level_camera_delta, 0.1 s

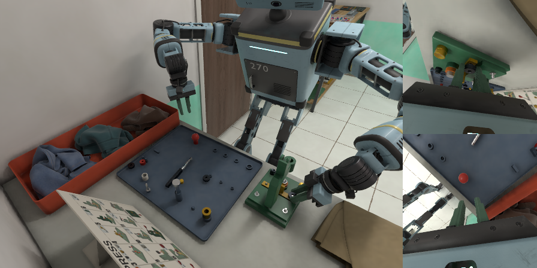R -97 541 813, 9 99 -8, -94 6 -33, 23. L 284 652 443, -52 82 25, -42 1 -91, 25. Base. Camera 701, -3 64 77, 100 5 0

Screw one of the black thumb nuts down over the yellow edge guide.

R500500500500500500500 L500500500500502500476 B500500500
